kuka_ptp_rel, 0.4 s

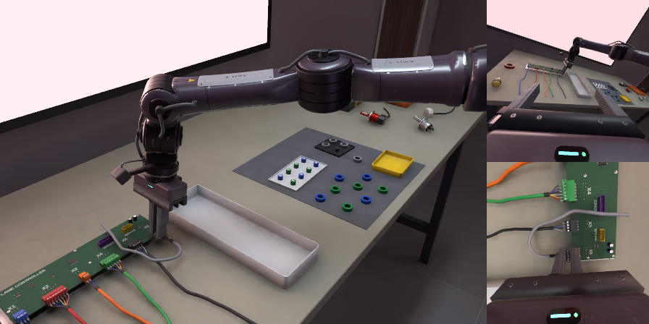R joints 84 35 -94 21 -76 12 44, 636 -454 42, 14 9 -99, 56 -83 0, 9. L joints 12 50 -7 117 -51 23 -113, 477 92 246, 28 -95 -12, -92 -30 26, 110. Torso joints 738. Camera 653 251 589, -24 -84 -49, -96 27 1

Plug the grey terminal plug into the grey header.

R: PTP_REL {A1 0.88, A2 -1.35, A3 -6.26, A4 -1.36, A5 1.66, A6 5.39, A7 1.47}
R: GRIP(0.0)
L: PTP_REL {A1 0.21, A2 -0.05, A3 -0.13, A4 -0.13, A5 -0.05, A6 -0.03, A7 0.03}
